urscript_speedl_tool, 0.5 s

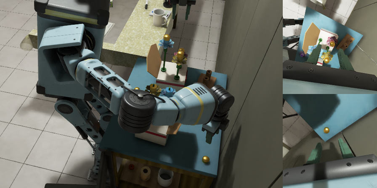R 285 893 591, 8 100 -4, 63 -2 77, 47. L 186 696 1106, 0 100 0, 100 0 -8, 47. Base. Camera 1055, 1 74 67, 100 -1 0

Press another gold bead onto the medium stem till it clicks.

speedl(in_tool([-0.001, -0.023, 0.197, 0.02, -0.01, -0.06]), a=5) # right
rq_move(146) # right
speedl(in_tool([0.000, 0.000, 0.000, 0.00, 0.00, 0.00]), a=5) # left
rq_move(145) # left
set_base([0.000, 0.000, 0.000])
